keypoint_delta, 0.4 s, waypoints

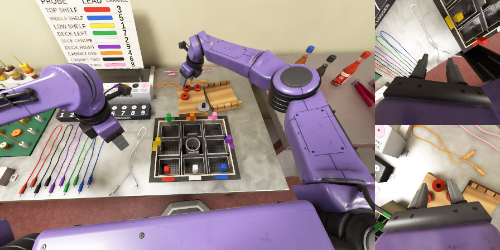R -5 499 576, -24 95 22, 67 0 74, 49. L -208 405 210, 0 100 0, 70 -1 -72, 46. Base. Head -6 57. Camera 622, 0 84 54, 100 0 0

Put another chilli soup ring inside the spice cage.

R500532500 L500500500 B500500500 E500500
